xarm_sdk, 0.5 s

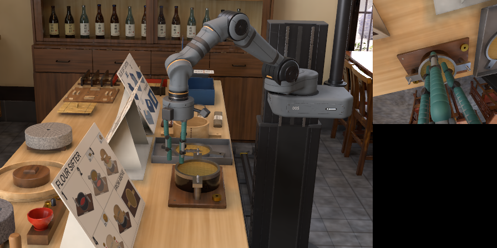R 436 -450 109, 0 0 -100, -87 -50 0, 38. Base. Camera 2037 -394 772, -95 -2 -32, -3 100 2
arm.set_servo_cartesian([436.1, -449.8, 108.7, -179.7, 0.0, -60.2])
arm.set_gripper_position(251)
base.move(0.0, 0.0, 0.0)

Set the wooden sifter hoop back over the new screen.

arm.set_servo_cartesian([364.3, -444.2, 157.8, -167.6, -6.5, -72.9])
arm.set_gripper_position(284)
base.move(0.2, 0.0, 0.0)
